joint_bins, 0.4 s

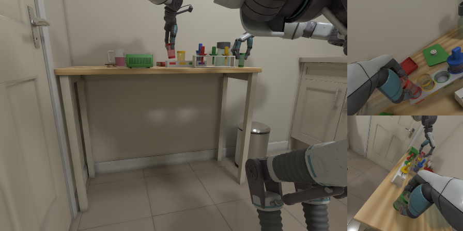R joints 117 42 -70 94 111 -75 -43, 747 -77 908, -1 4 -100, -6 100 4, 33, tips 22 32 153, 30 85 155, 6 86 154. L joints 1 115 38 114 77 -55 53, 748 386 963, 4 0 -100, -100 -7 -4, 32, tips 23 -31 153, 30 -84 155, 5 -83 154. Torso joints 266. Camera -477 578 887, 95 -16 -28, -17 -99 0

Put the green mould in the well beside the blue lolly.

128 128 128 128 128 128 128 32 128 130 127 128 125 127 128 128 128 126 108 139 91 168 146 93 133 127 139 128 128 117 128 128 116 128 127
